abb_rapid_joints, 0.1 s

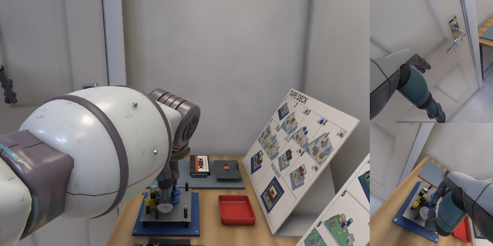R joints -32 47 38 111 76 -53 -31, 374 -607 875, 5 1 -100, 96 29 5, 8, tips 24 38 133, 26 78 135, 8 54 92. L joints 15 -13 -39 140 -33 -115 14, 412 -63 1054, 0 0 -100, -100 0 0, 119, tips 21 13 152, 30 -130 154, 6 -130 154. Torso joints 553. Camera -201 -844 1215, 92 30 -26, 31 -95 -1
T_ROB_R: MoveAbsJ [-32.4,46.6,38.0,111.0,76.3,-53.2,-31.0], vmax, fine, tool0;
T_ROB_R: g_MoveTo 8.2;
T_ROB_R: Set_thumb [23.8,37.7,133.5];
T_ROB_R: Set_index [26.1,78.3,135.2];
T_ROB_R: Set_middle [8.2,54.4,92.3];
T_ROB_L: MoveAbsJ [14.7,-13.3,-39.3,139.6,-33.2,-115.3,14.3], vmax, fine, tool0;
T_ROB_L: g_MoveTo 119.0;
T_ROB_L: Set_thumb [21.4,13.5,151.9];
T_ROB_L: Set_index [29.9,-129.6,153.6];
T_ROB_L: Set_middle [5.8,-130.1,154.5];
Set_torso [552.9];

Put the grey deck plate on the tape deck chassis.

T_ROB_R: MoveAbsJ [-33.2,47.2,40.1,112.4,76.8,-54.8,-29.6], vmax, fine, tool0;
T_ROB_R: g_MoveTo 8.3;
T_ROB_R: Set_thumb [23.9,37.3,133.5];
T_ROB_R: Set_index [26.0,78.0,135.7];
T_ROB_R: Set_middle [8.0,54.4,92.5];
